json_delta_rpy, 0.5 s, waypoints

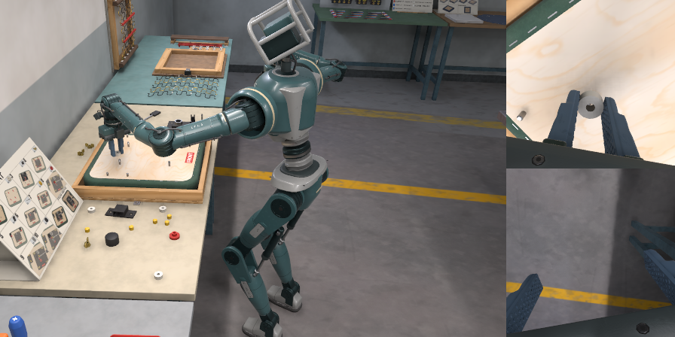R 293 -455 186, 0 0 -100, 71 70 0, 110. L 556 375 120, 1 -1 -100, -26 -97 0, 25. Base. Camera -706 1581 1030, 41 -76 -50, -87 -50 4

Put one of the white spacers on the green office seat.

{"right": {"position": {"x": -0.1, "y": 0.2, "z": 0.0}, "rotation": {"roll": 0.1, "pitch": -0.2, "yaw": 0.0}}, "left": {"position": {"x": -11.6, "y": 4.4, "z": -10.9}, "rotation": {"roll": 0.3, "pitch": 0.0, "yaw": 0.4}, "grip": 0.17}, "base": {"forward": -0.1, "left": -0.2, "turn_left": 0.0}}
